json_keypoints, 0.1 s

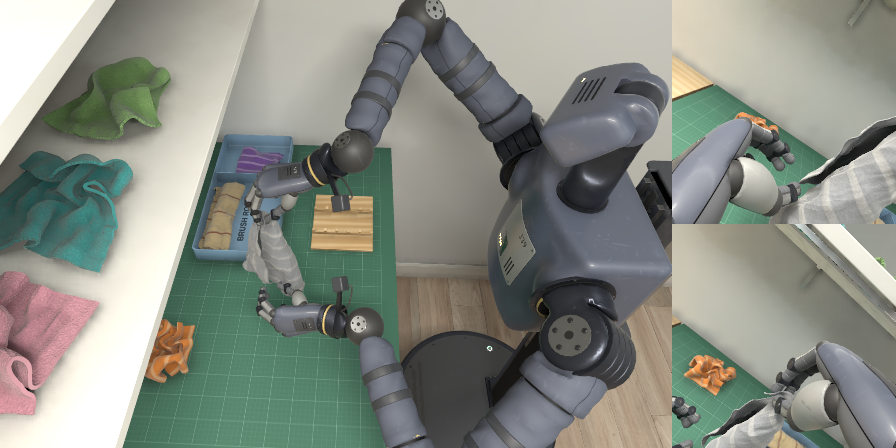R 589 -31 1138, 34 4 -94, 93 10 34, 0, tips 15 43 123, 23 56 125, 6 56 124, -10 43 56, -22 42 51. L 582 30 972, 51 -79 -34, -84 -54 0, 20, tips 15 -29 125, 24 -64 125, 6 -64 125, -9 -40 67, -21 -39 60. Base. Camera 427 546 1840, 3 -63 -78, -100 -5 0
{"right": {"points": [548.4, -35.0, 1250.7, 579.8, -31.8, 1134.5, 598.5, -29.7, 1141.3], "thumb": [15.4, 42.7, 122.6], "index": [23.1, 55.7, 124.8], "middle": [6.2, 55.8, 124.2], "ring": [-10.1, 43.3, 55.7], "little": [-21.9, 42.1, 51.0]}, "left": {"points": [520.5, 124.9, 1012.8, 565.0, 19.5, 971.7, 598.7, 41.3, 971.6], "thumb": [15.4, -29.3, 124.7], "index": [23.5, -64.4, 125.4], "middle": [6.1, -64.3, 125.4], "ring": [-9.5, -40.2, 66.5], "little": [-21.0, -39.4, 59.9]}, "base": [0.0, 0.0, 0.000]}

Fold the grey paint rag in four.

{"right": {"points": [548.3, -34.8, 1250.8, 579.7, -31.6, 1134.6, 598.4, -29.5, 1141.5], "thumb": [15.8, 49.0, 120.1], "index": [22.4, 51.6, 123.5], "middle": [5.8, 52.4, 122.9], "ring": [-10.2, 43.5, 55.5], "little": [-21.3, 41.3, 51.3]}, "left": {"points": [523.7, 117.0, 1010.9, 568.2, 11.5, 969.8, 601.8, 33.3, 969.8], "thumb": [15.3, -29.3, 124.7], "index": [23.5, -64.4, 125.5], "middle": [6.2, -64.2, 125.5], "ring": [-9.7, -40.2, 66.6], "little": [-20.7, -39.5, 60.0]}, "base": [-0.1, 0.0, 0.000]}
